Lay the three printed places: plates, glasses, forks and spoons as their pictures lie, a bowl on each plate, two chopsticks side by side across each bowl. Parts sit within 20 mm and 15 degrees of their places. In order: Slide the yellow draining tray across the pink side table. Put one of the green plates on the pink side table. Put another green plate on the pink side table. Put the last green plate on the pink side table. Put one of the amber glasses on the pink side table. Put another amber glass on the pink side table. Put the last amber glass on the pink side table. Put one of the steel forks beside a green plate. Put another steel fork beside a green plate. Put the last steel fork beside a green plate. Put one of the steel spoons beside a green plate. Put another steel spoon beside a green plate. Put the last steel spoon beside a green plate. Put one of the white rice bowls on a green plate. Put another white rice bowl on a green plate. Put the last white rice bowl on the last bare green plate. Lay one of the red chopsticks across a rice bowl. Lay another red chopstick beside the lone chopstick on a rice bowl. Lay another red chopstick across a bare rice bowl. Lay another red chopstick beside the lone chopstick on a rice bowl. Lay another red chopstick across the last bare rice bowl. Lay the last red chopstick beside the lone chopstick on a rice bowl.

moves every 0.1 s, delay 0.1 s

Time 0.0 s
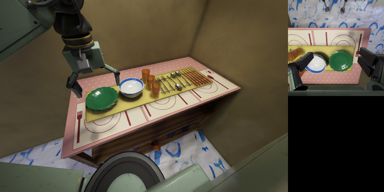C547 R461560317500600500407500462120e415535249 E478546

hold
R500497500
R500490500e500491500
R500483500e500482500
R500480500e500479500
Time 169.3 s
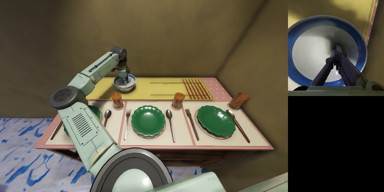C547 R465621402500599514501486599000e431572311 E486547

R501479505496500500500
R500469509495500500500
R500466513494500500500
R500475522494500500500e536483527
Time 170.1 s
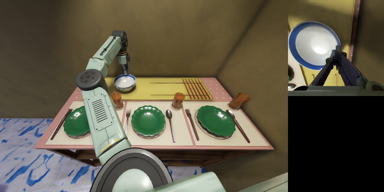C547 R466607414500600500501500600000e453563326 E486547

R500507501
R500506497500500500500
R499505496
R499505496
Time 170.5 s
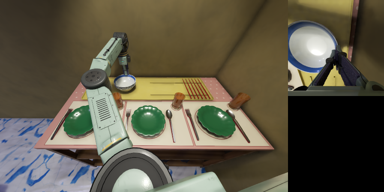C547 R465610415500600500501500600000e454564327 E486547

R500505497
hold
R500503499
hold
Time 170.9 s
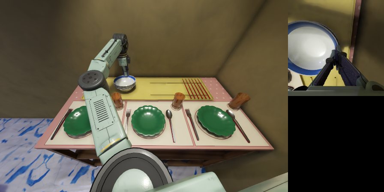C547 R465611414500600500501500600000e452565326 E486547

hold
R500496500500500500516
R500489500
R500476499
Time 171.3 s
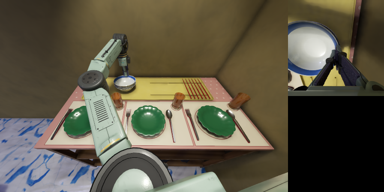C547 R465610414500600500501500600000e452564326 E486547

R501468496501500500500
R500474485505500500500
R499485473508500500500e455492467
R498493465511500500500
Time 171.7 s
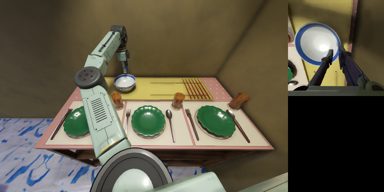C547 R465599409500600505501495600016e443559319 E486547

R500497459512500500500
R501500455513500499500
R501500452514500499500e456510444
R500500451515500499500e462509442
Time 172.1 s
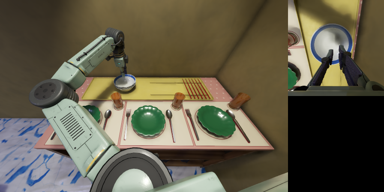C547 R465598394499598522501478598016e426560303 E486547

R500501452514500499500e468511442
R500503460512500499500e477515452
R501508477508500499500e487513470
R501511492
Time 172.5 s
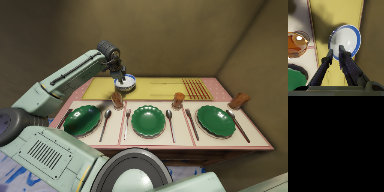C547 R465598375499590543501457590016e412565279 E486547

R500508499
hold
hold
R500502502494500500510
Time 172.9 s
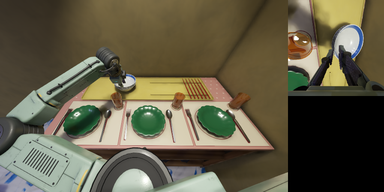C547 R465601373500589545500455589016e411567276 E486547

R500504506486500500500
R500507511475500500500
R500509513467500500500
R500509513467501500500e537483557
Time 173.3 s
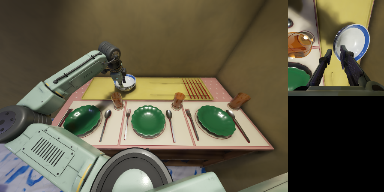C547 R465602375500597525500475597026e416564287 E486547

R500508511471501500500e538480548
R500510505482500501500e526487530
R500514501492499501500
R499515498
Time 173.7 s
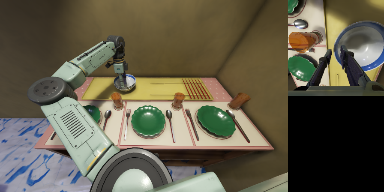C547 R465607379500599484501515599026e430557306 E486547

R500512498
R500507499
hold
hold
